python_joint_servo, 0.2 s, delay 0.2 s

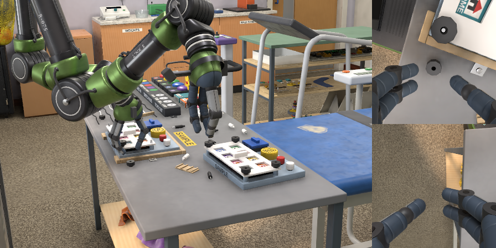R joints 41 10 121 -28 -100 -146, 378 -548 1073, 0 0 -100, -4 100 0, 20, tips 0 -19 145, 12 18 147, -12 18 147. L joints -57 -10 106 -37 -84 -109, 319 -27 863, -3 0 -100, 96 27 -3, 38, tips 0 28 146, 12 -27 146, -12 -27 147. Torso joints 722. Base. Camera 48 -1457 1387, 29 91 -30, 95 -31 -3
right.servo_j([0.716, 0.183, 2.104, -0.493, -1.741, -2.545])
right.gripper.move(0.020)
right.move_thumb(0.000, -0.019, 0.145)
right.move_index(0.012, 0.018, 0.147)
right.move_middle(-0.012, 0.018, 0.147)
left.servo_j([-0.987, -0.167, 1.851, -0.641, -1.475, -1.894])
left.gripper.move(0.038)
left.move_thumb(0.000, 0.028, 0.146)
left.move_index(0.012, -0.027, 0.146)
left.move_middle(-0.012, -0.027, 0.147)
torso.move(0.722)
base.move(0.000, 0.000, 0.000)

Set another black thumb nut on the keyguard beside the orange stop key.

right.move_index(0.012, 0.018, 0.146)
left.servo_j([-0.984, -0.171, 1.831, -0.638, -1.441, -1.882])
left.move_thumb(0.000, 0.028, 0.145)
